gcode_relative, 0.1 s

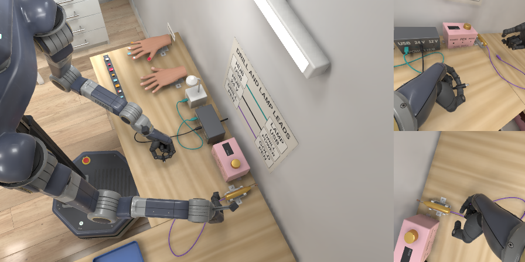R 603 -230 895, 26 72 -65, 25 -70 -67, 12, tips 18 28 106, 17 66 108, 7 43 74, -10 40 66, -21 39 59. L 399 -42 852, 1 -71 -71, -95 -22 21, 1, tips 18 -34 107, 20 -55 109, 7 -45 62, -10 -43 55, -22 -42 50. Base. Camera 426 -469 2069, 9 41 -91, 100 -7 6

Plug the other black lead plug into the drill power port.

T1 G91 G1 X0.0 Y0.0 Z0.0 A0.0 B0.0 C0.0 S11.9
T2 G91 G1 X7.0 Y-0.3 Z1.3 A-1.0 B1.1 C3.8 S0.0
